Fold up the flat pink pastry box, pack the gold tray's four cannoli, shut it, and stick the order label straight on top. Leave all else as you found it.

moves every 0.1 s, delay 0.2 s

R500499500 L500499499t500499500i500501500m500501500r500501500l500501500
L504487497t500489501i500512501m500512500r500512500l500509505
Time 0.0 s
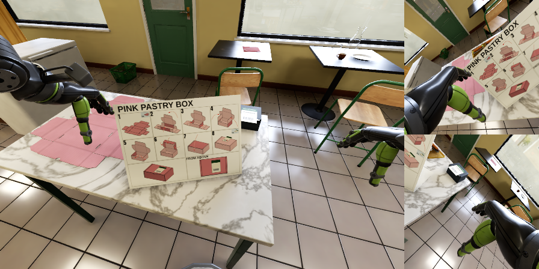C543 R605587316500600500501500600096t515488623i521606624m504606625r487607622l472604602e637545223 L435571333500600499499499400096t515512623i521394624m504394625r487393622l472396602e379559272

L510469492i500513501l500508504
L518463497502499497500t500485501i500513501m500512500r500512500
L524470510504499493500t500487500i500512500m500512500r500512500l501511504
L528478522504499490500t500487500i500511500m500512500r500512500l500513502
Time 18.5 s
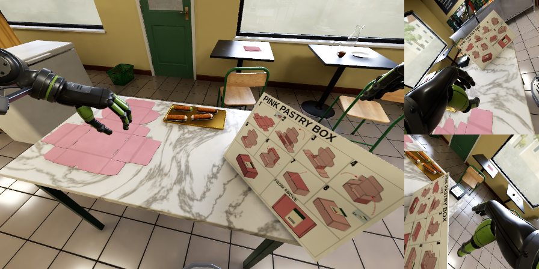C543 R603552323500600500500500600096t515488623i521606624m504606625r487607622l472604602e635558258 L445574333520598506407521470031t515476624i521430625m504430625r488430621l472428610e378567270

B507563487
B508565487
B508566486
B508568485
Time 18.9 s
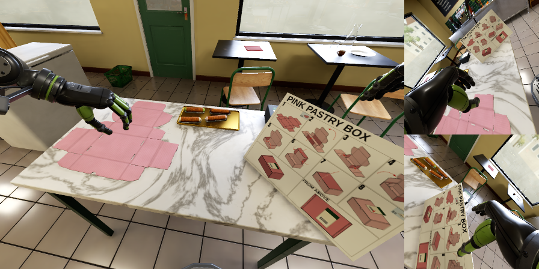C543 R603552323500600500500500600096t515488623i521606624m504606625r487607622l472604602e639558258 L445575333520598506407521470031t515476624i521430625m504430625r488430621l472428610e382567269

B508568485
B508568486
B508567486
B508567486
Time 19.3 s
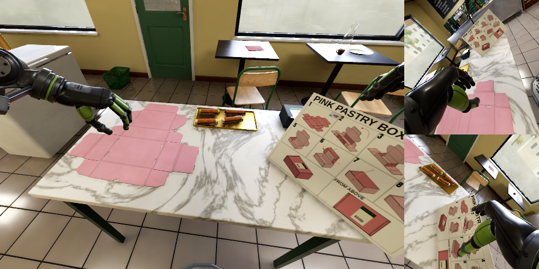C543 R603552323500600500500500600096t515488623i521606624m504606625r487607622l472604602e636558257 L445575333520598506407521470031t515476624i521430625m504430625r488430621l472428610e379567270

B508565486
B508563486
B508561487
B507557488
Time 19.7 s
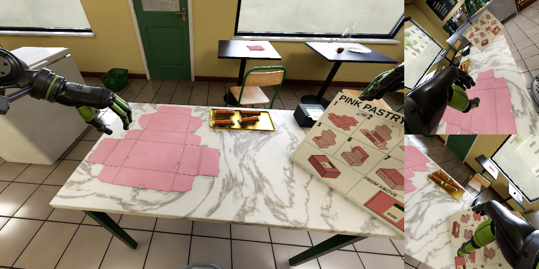C543 R603552323500600500500500600096t515488623i521606624m504606625r487607622l472604602e636558257 L445575333520598506407521470031t515476624i521430625m504430625r488430621l472428610e379567270

B506554488
B506550489
B505546490
B504541492
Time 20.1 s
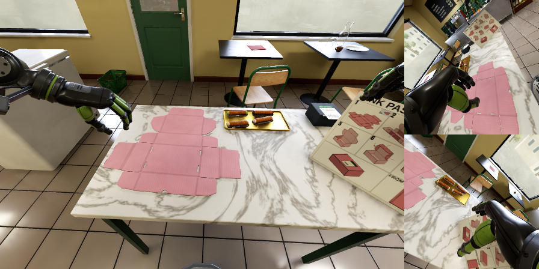C543 R603552323501600500500500600096t515488623i521606624m504606625r487607622l472604602e636558257 L445575333520598506407521470031t515476624i521430625m504430625r488430621l472428610e379567270

B504536493
B504531493
B503525494
B502520496
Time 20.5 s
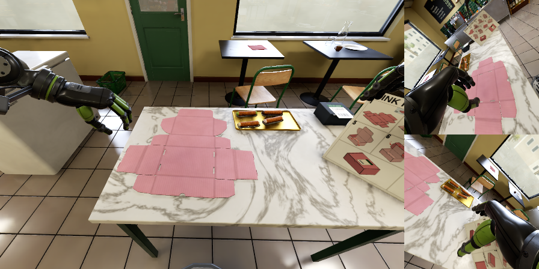C543 R603552323501600500500500600096t515488623i521606624m504606625r487607622l472604602e638558257 L445575333520598506407521470031t515476624i521430625m504430625r488430621l472428610e381567269

B501514497
B501507498
hold
hold
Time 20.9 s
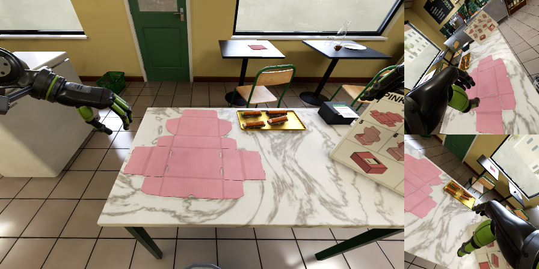C543 R604552323501600500500500600096t515488623i521606624m504606625r487607622l472604602e637558257 L446575333520598506407521470031t515476624i521430625m504430625r488430621l472428610e380567270

hold
hold
hold
hold
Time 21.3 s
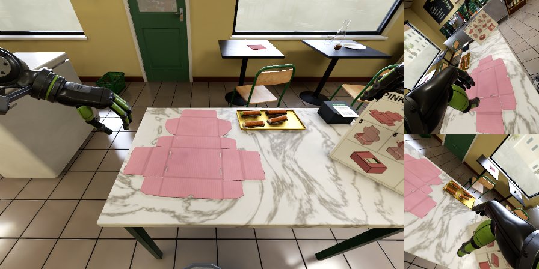C543 R603552323500600500500500600096t515488623i521606624m504606625r487607622l472604602e635558257 L445575333520598506407521470031t515476624i521430625m504430625r488430621l472428610e378567270

Lt500503501i500496501m500503499
Lt499512502i498485502m500515490r500509496l501503499
Lt499524501i496475501m501522474r501522481l504519492
Lt501527500i495474499m502523457r502529461l507530475
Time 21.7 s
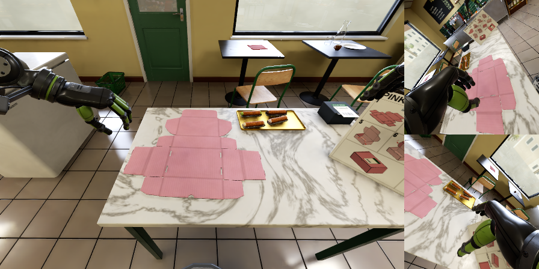C543 R603552323500600500500500600096t515488623i521606624m504606625r487607622l472604602e636558257 L445575333520598506407521470035t515480625i521425626m504435623r488432620l472429609e379567270

Lt501524497i496479496m502512462r502521455l505527459
Lm501502479r501507466l503513463
Lm500500492l500503476
Lt500503499m500500497r500499495l500500491
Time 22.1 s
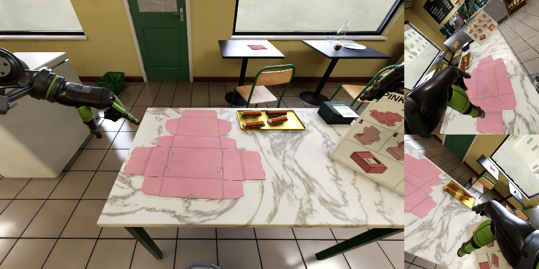C543 R603552323500600500500500600096t515488623i521606624m504606625r487607622l472604602e636558257 L445575333520598506407521470067t515509624i516398625m506456577r490461572l479461570e379567270

Lr500500498l500500496
Lr500500499
hold
Ri499500500m500491500r500498500
Ri497500500m500470494r500475500l501490505
Ri495500500m501447474r501445484l504460505
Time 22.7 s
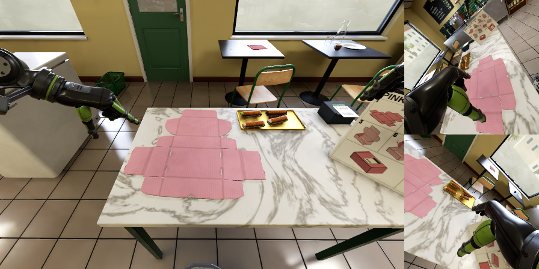C543 R603552323500600500500500600096t515488623i521606624m504606625r487607622l472604602e636558257 L445575333520598506407521470070t515512623i515399625m506456575r490460566l478461560e379567270

Ri495500500m502449453r502441459l507438483
Rm502470457r502462446l506448457
Rr501487462l503476456
Rl500497473
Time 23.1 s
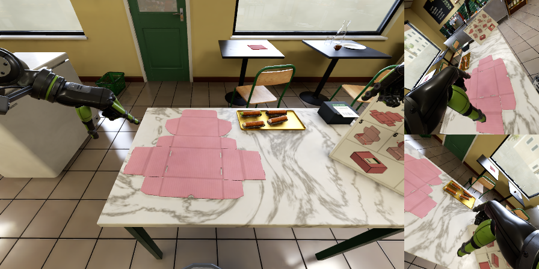C543 R603552323500600500500500600073t515488623i516605624m505547589r489545594l477550598e636558257 L445575333520598506407521470070t515512623i515399625m506456575r490460566l478461560e379567270

Rr501500496l500500493
Rm500500499l501500498
Rl501500498
R499500499l501500498
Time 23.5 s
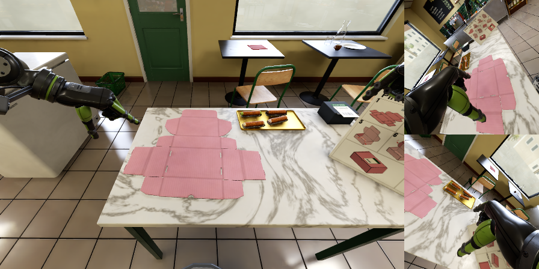C543 R603552323500600500500500600072t515488623i515605624m506544575r490540567l479538562e636558257 L445575333520598506407521470070t515512623i515399625m506456575r490460566l478461560e379567270

R497502499499500501500l500500499
R494505499497499503500l500501499
R491508499495498505500
R488511498494498507500
R484515497492499509500
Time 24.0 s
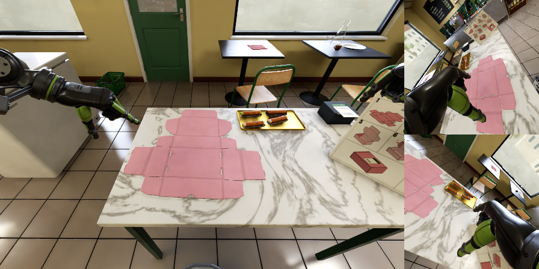C543 R601554323497600497499503600072t515488623i515605624m506544574r491540566l479539560e635559258 L445575333520598506407521470070t515512623i515399625m506456575r490460566l478461560e379567270

R481518496490499511500
R477520495488498512500e499505503
R475521493485498514500e499505503
R472521490483499516500e499505502
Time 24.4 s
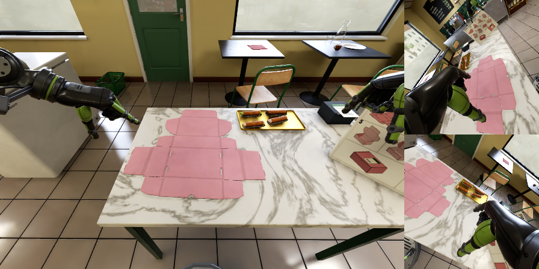C543 R593561322483597483495517599072t515488623i515605624m506544574r491540566l479539559e635561259 L445575333520598506407521470070t515512623i515399625m506456575r490460566l478461560e379567270

R470521488481500517500
R468520485478500518500
R466518483476501520500
R466513483474502522500
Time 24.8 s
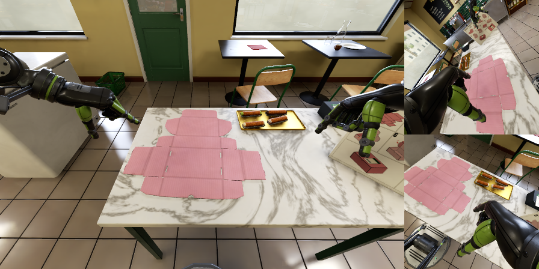C543 R580571316462582457487541590072t515488623i515605624m506544574r491540566l479539559e634564261 L445575333520598506407521470070t515512623i515399625m506456575r490460566l478461560e379567270

R466508483472503523500e498509502
R465503485471504523500e498508502
R463496489471506525500e498513500
R463488496473509528500e498512499
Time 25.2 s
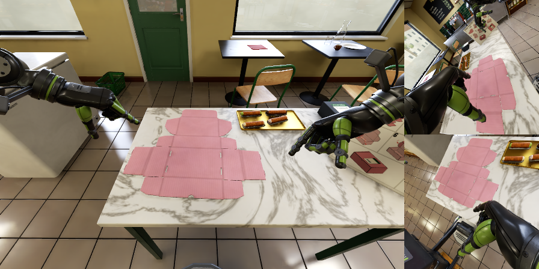C543 R563575308439541433471567568072t515488623i515605624m506544574r491540566l479539559e633569261 L445575333520598506407521470070t515512623i515399625m506456575r490460566l478461560e379567270

R465481506476512530500e498510499
R469476515481515529500e499510497
R475475521487517525500e499505499
R481476526491519522500e500503498
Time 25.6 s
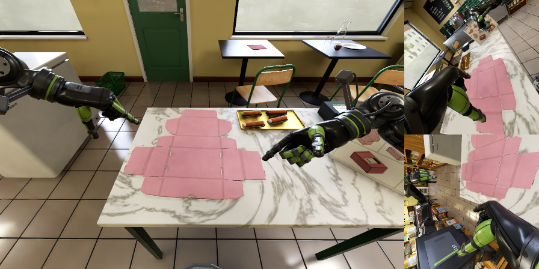C543 R549568308425491435451573547072t515488623i515605624m506544574r491540566l479539559e633573261 L445575333520598506407521470070t515512623i515399625m506456575r490460566l478461560e379567270

R487477529494522519500e501501496
R492480531495523516500e501501496
R496484532494524514500e501501497
R501490533492525512500e501502496
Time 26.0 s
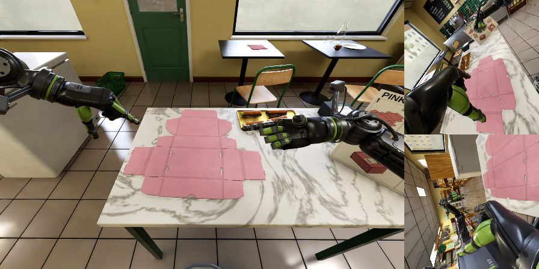C543 R539556322419452465441561553072t515488623i515605624m506544574r491540566l479539559e632575260 L445575333520598506407521470070t515512623i515398625m506456575r490460566l478461560e379567270

R505496534490526510500e501502496
R509502534488525508500e501499498
R513509534484525507500e501500498
R517516533479524507500
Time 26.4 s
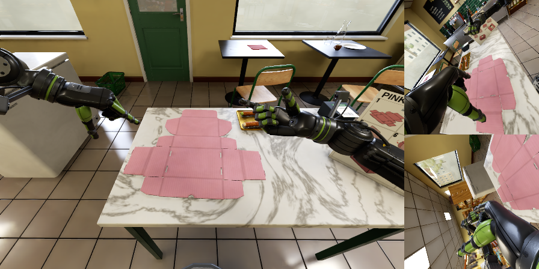C543 R540552339423436503452559565072t515488623i515605624m506544574r491540566l479539559e633576260 L445575333520598506407521470070t515512623i515398625m506456575r490460566l478461560e379567270

R520524532473523510500
R523533531466522514500
R523541526459520520500e497502506
R520547520454518525500e496507507
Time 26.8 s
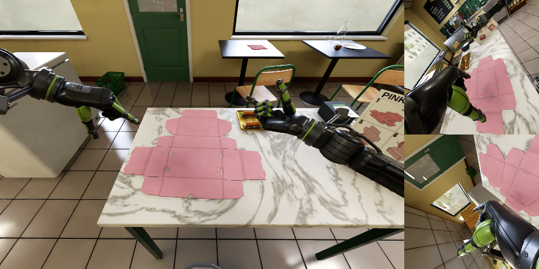C543 R548562356442436551464576554072t515488623i515605624m506544574r491540566l479539559e632577260 L445575333520598506407521470070t515512623i515398625m506456575r490460566l478461560e379567270

R514551512453516529500e494508509
R508550503455516530500e494507510
R502547496457515530500
R496543489458514529500
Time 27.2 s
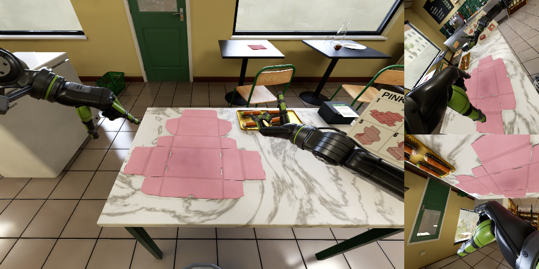C543 R557582366477468592445582515072t515488623i515605624m506544574r491540566l479539559e631579262 L445575333520598506407521470070t515512623i515398625m506456575r490460566l478461560e379567270

R491538483459514527500
R487533478460513525500
R484528475461512523500
R483522472463511520500
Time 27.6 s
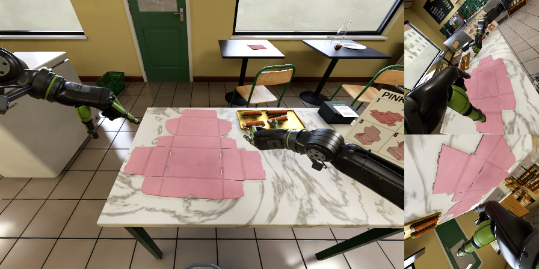C543 R556606360501534594412544485072t515488623i515605624m506544574r491540566l479539559e627583267 L445574333520598506407521470070t515512623i515398625m506456575r490460566l478461560e379567270

R483517471466510516500
R483512470468509514500e495501508
R484507471470507512500
R485503473473506510500
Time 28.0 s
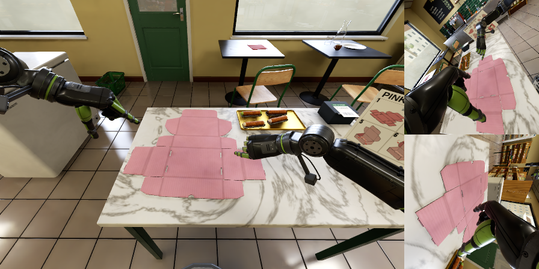C543 R548617347498578562401508487072t515488623i515605624m506544574r491540566l479539559e625585271 L445574333520598506407521470070t515512623i515398625m506456575r490460566l478461560e379567270

R486501475475505509500
R489498477478504507500
R491496480481503505500
R492496483484502504500
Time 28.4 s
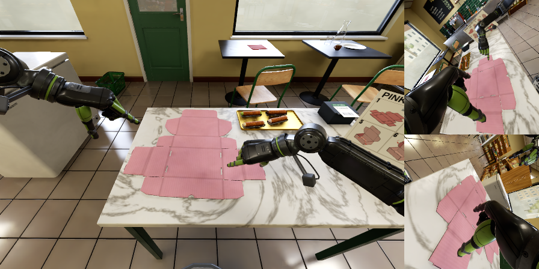C543 R542620334489596526401489496072t515488623i515605624m506544574r491540566l479539559e623586273 L445575333520598506407521470070t515512623i515398625m506456575r490460566l478461560e379567270

R494497486488502503500
R496497490491501502500
R497497492494500502500
R499498496497501501500
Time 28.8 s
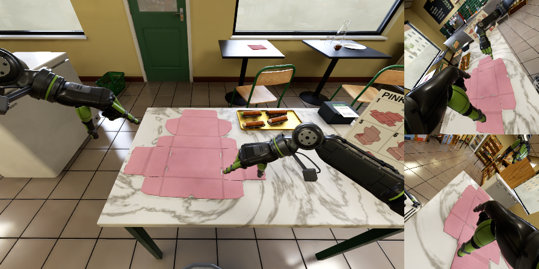C543 R538619327484599505401484503072t515488623i515605624m506544574r491540566l479539559e622587274 L445575333520598506407521470070t515512623i515398625m506456575r490460566l478461560e379567270

R500499498
R500499499500500500500
hold
hold
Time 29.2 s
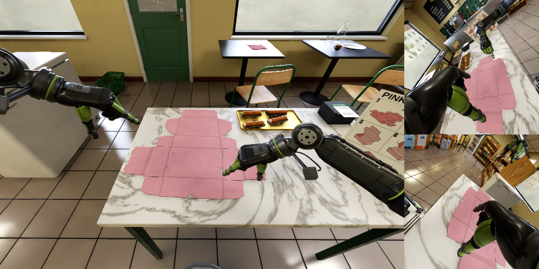C543 R537618325483599501402483504072t515488623i515605624m506544574r491540566l479539559e622587275 L445575333520598506407521470070t515512623i515398625m506456575r490460566l478461560e379567270

hold
hold
R501499499
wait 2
R501499500
hold
Rt500506502i500488502 L501503498500501500500t500487502i500507501
R500502499t500512501i500483498 L503517497500505500500t500483500i500512500
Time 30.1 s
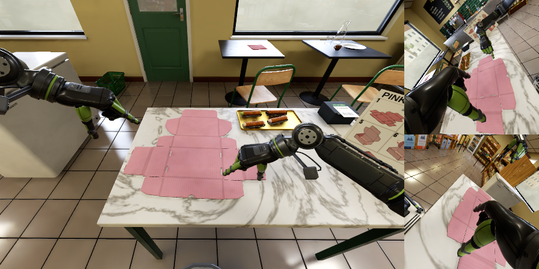C543 R538618325483599501402483504072t515488623i515605624m506544574r491540566l479539559e622587275 L445575333520598506407521470070t515512623i515398625m506456575r490460566l478461560e379567270

R500505499i500484496 L505532495500508501500t500484497i500510500
R500506499t500511499i500487487 L506539495500509501500t500489492i500505498
R501506499t500509495i501488485 L506539495500509501500t500488484i499508488
R501506499t500511488i501490488 L505538495500508501500t500490486i500511482
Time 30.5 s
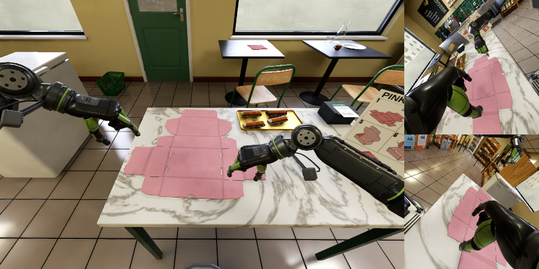C543 R538620325483599501402483504049t515501624i515585619m506544574r491540566l479539559e621587274 L447587332520598504404520480045t516493621i515410625m506456575r490460566l478461560e379571268

R501506499t501511484i501497495 L505537496501508501500t500489490i501510484
R500505499t500510487i500498499 L505538496500508501500t500497496i502508492
R500505499t499504498i500498500 L505539496500507501500t501496499i501503498e503511500
R500506499t499503502i501492498m500500499r500500498l500500499 L504539496500506500500t501500500
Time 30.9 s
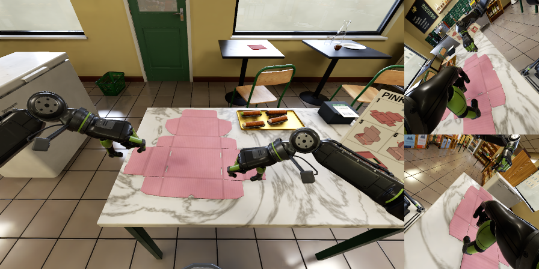C543 R538623325483599501402483504031t516514611i516576608m506544574r491540566l479539559e621588274 L449602330519598502402519491027t516481607i516423608m506456575r490460566l478461560e380576268

R500506499t500502499i500498500m500499500r499500500l500500501 L504539496500506500500t500495499i500503499m500500498r500500499l501500499
R500505499t501501496m500500501 L504538496500506501500t500499500i500501500m500500499r500499500l501500500
R501505499m500500501r500500501l500500501 L504534496501505501500t500497499i501505499m500500499r500500499l501500499
Rt501501498 L503520497501503500500t500502501i500500501m500500501r500500501l500499500
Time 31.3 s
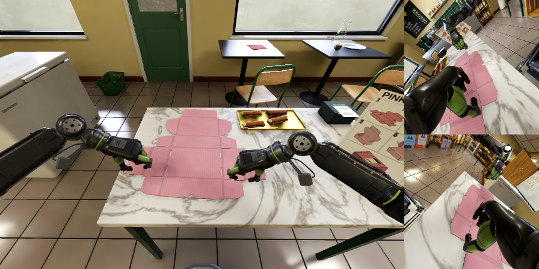C543 R538626325483599501402483504024t515518609i517571607m506543574r490540566l479539559e621589273 L451620329518598500402518500022t517478606i517427607m506456574r490460566l479461560e382582268

Rt500504499i500496499m500500499r500500499l500500499 L501505499500501500500t500498500i500504500m500500499r500500499l500500499
Rt500509498i501491497m500500497r500500497l500500497 Lt500501501i499498501m500500501r500500501l500500501
Rt500501500i500499500m500500499r500500499l501500500 L500498499i500499500
R500499500t500499501i499504501m500500501r500500501
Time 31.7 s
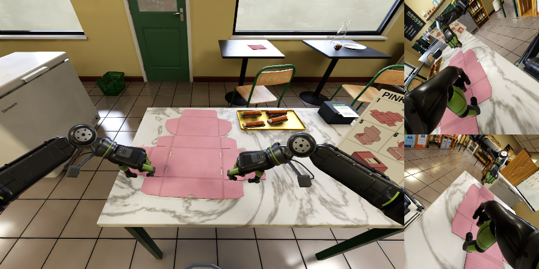C543 R538627325483599501402483504019t516522606i517569607m506543573r490540565l478539559e621590273 L451628328518598499402518504020t517477606i517430607m506456573r490460566l479461559e384585268

Rt500497501 L500499499t500501500
L501499499l500500499
Ri500501500
hold
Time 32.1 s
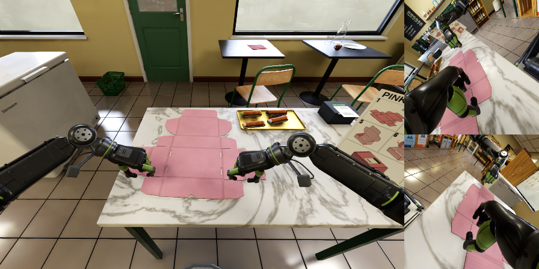C543 R538627325483599501402483504022t516521606i517573608m506543574r490540566l479539560e621590273 L451628328518598499402518504022t517479607i517428607m506456574r490460567l478461559e383585268

hold
R501516499500499501500 L500516500
R502532499 L500531500
R501531499 L501530499
R499520500 L501519499
R499510499 L501510499
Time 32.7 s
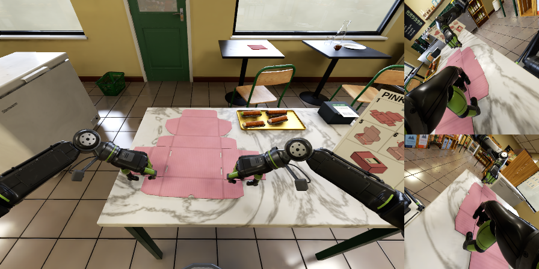C543 R538636325482598500402482503022t516521606i517573608m506543574r490540566l479539560e620594271 L451636328518598499402518504022t517479607i517428607m506456574r490460567l478461559e385589268

hold
hold
R500502499 L501504499
R500504499 L501506499
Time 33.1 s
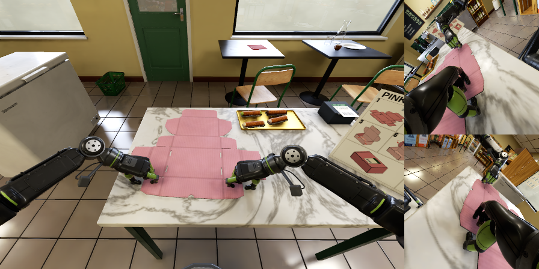C543 R538640326482598501402482503022t516521606i517573608m506543574r490540566l479539560e619595271 L452640328517598500402517504022t516479606i517428607m506456574r490460567l478461559e386590268

Rt501500501 L501507499
hold
hold
R496503500499500499500 L504505498499501501500
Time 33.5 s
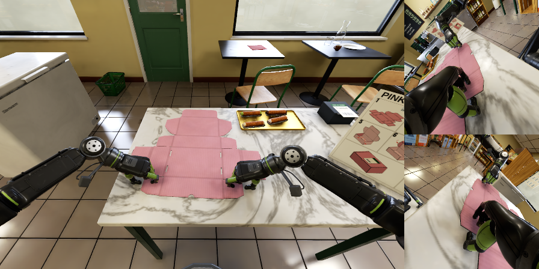C543 R538640326483598501402483503022t516522606i517573608m506543574r490540566l479539560e619595272 L451640329517599500401517504021t517478605i517428607m506456574r490460567l478461559e386591269

R492503500499500498500t502499502 L508504498499501502500t500502502
R490502500499500497500 L510503498500500502500t500502503
R490502499500500497500 L510502499500500502500
L508502498
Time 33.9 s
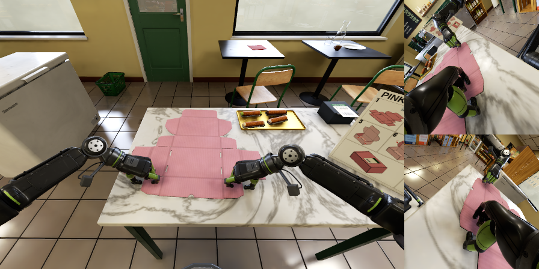C543 R536640326486599501401486504022t517521606i517573608m506543574r490540566l479539560e617595274 L453640329514599500401513504022t517479605i517428607m506456574r490460567l478461559e386590270

R494503498499500501500t500502500 Lt499498501
Rt500503499
Rt499504499 Lt499496499
R495502498500500500500t499505499 L505503498499500500500t499495499e501499502
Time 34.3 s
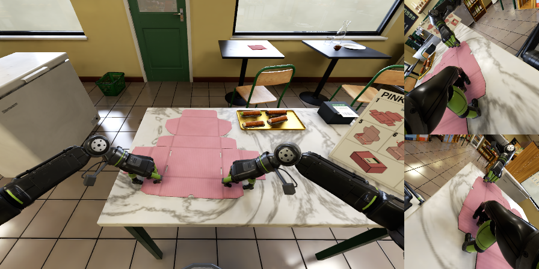C543 R535640326489599501401489504026t517517608i517573608m506543574r490540566l479539560e617595275 L454640329511599501401511504026t517483608i517428607m506456574r490460567l478461559e386590270

R495498498499499495500t499506499 L505499498499501505500t499494499
R494493498499499490500t500507499 L506494498500501511500t499493499
R493488499500500488500t500508498 L507488499501500512500
R494485499500500489500t500509497 L509484498501499511500t500491497
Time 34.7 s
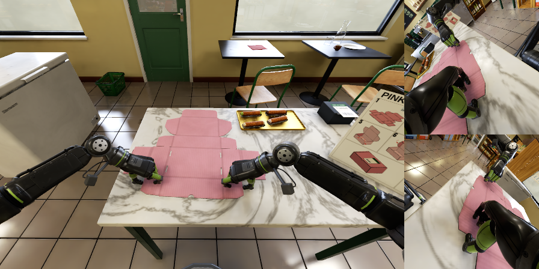C543 R535640326495600500400495504026t517517608i517573608m506543574r490540566l479539560e616594277 L454640328505600499400505504026t516483608i517428607m506456574r490460567l478461559e387589272

R501489498500499493500e498490510 L514489495t500490496
R510495497500498498500t500510496 L519495492500499502500
R515499497500497500500 L522498491500498500500
R517499498t500498500 L518498492501498500500t500502500
